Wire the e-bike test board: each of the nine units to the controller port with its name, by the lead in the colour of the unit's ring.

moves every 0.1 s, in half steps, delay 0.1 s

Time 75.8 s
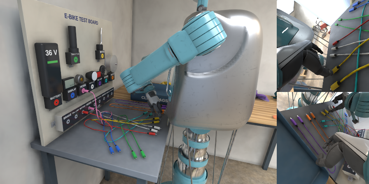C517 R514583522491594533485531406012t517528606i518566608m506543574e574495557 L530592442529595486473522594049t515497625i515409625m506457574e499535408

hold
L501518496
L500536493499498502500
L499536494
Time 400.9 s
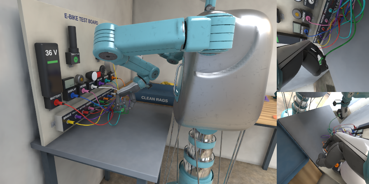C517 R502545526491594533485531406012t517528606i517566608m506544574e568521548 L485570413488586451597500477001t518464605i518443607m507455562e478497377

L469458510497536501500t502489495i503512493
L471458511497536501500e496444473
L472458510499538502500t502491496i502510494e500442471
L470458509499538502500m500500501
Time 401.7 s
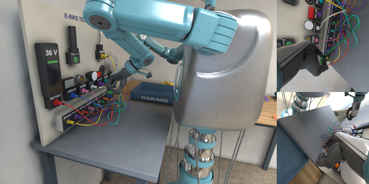C517 R502545526491594532485531406012t517528606i517566608m506544574e568521548 L472553418464585461573500431001t518465606i518443607m507454563e479476362

L470460509499536502500t502487494i503513492e515460450
L470460509499536502500t502485492i503515490e518462449
L471458511499538502500e520464446
L470458509498538503500t501489495i502511493m500500499
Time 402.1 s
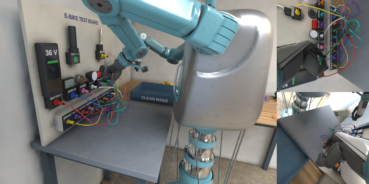C517 R502545526491594532485531406012t517528606i517566608m506544574e568521548 L464543421452583473548500412001t518464605i519443607m507454563e482468351

L470458509499536504500t501487494i502513492
L470458509501536503500t502485492i503515490
L470458509499538502500t503483490i504517488
L472458510499538502500t502485492i503515490
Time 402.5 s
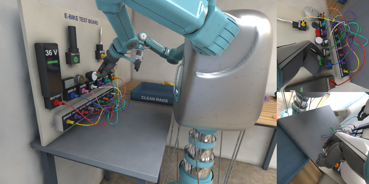C517 R502545526491594533485531406012t517528606i517566608m506544574e568521548 L458536423445582485526500403001t518464605i519443608m507454562e487463341

L472458510499538502500t502483490i503517488m500500501e517494464
L470458509501538503500t502481488i504519486e514502468
L470460509501538503500t503479487i505521484e514494476
L470460509500538500500e513484492
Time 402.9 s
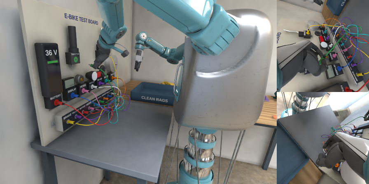C517 R502545526491594533485531406012t517528606i517566608m506544574e568521548 L452527425442581501499500400000t517464605i519443607m507454563e491462334

L468466512498534496500e504488505
L465472512498528492500e493508507
L462484513497524483500e478536511
L461496515494520474500t503481489i504519486
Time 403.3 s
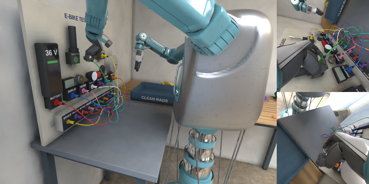C517 R502545526491594533485531406012t517528606i517566608m506544574e568521548 L444521428449585511478499402000t518464605i519443607m507454563e489464336

L469506517493514471500t503484491i504517488
L477512516495508472500t503481489i504519486
L486510507496504481500t503479487i505520484
L494504501t502481489i504519486
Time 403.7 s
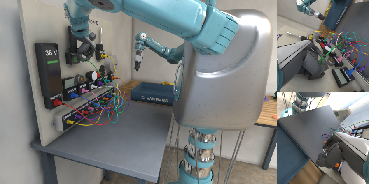C517 R502545526491594533485531406012t517528606i517566608m506544574e568521548 L440523431467594511471501404000t518464605i519443607m507454563e483471344

Lt502485492i503516489m500500499
Lt502489495i503512492m500500498
R500500500 Lt502492497i502510494
Lt501492497m499500500
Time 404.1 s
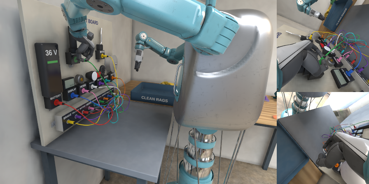C517 R502545526491594533485531406012t517528606i517566608m506544574e568521548 L440523431467594511471501404001t518465606i518443607m507454561e483471344

Lt501491496m500500501
L500500500
L500500500498500499500
L497500501
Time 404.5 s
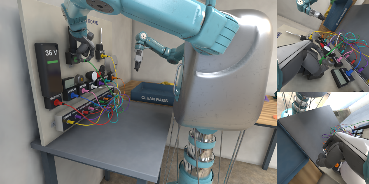C517 R502545526491594533485531406012t517528606i517566608m506544574e568521548 L440523431467594510471500404001t518465606i521443608m507454562e483471344

L493504503
L489506505500502500500
L488502507
L489500505
